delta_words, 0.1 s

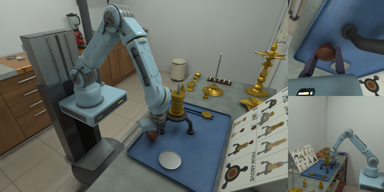R 45 511 515, 1 100 1, 91 -1 41, 46. Base. Camera 552, -1 52 85, 100 3 0

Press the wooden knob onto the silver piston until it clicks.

R right 1 up 42 away 1 tipaway 0 close 10 B500500500
